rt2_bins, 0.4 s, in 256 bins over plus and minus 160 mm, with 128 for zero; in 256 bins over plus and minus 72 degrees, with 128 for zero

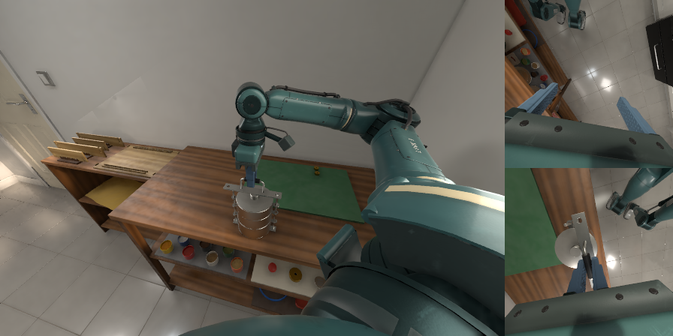R 377 -269 250, -1 0 -100, -62 78 0, 12. L 388 309 334, 0 0 -100, 0 100 0, 110. Base. Head -38 36. Camera 99 -54 547, 64 -50 -59, -61 -79 0

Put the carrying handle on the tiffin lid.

0 144 108 118 128 129 128 255 128 128 128 128 128 128 0 128 128 128 128 128
